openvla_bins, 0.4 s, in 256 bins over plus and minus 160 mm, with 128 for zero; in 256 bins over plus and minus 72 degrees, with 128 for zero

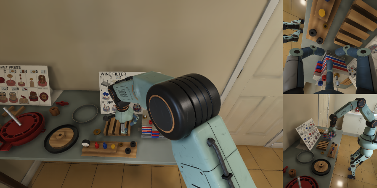R -77 177 712, 6 76 65, 14 -65 75, 31, tips 0 -24 132, 21 12 132, -21 11 132. Base. Head 1 40. Camera 1567, 0 -77 -64

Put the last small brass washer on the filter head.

101 181 141 126 122 128 57 128 128 128 128 128 128 128 128 128 128 128 128 128 128
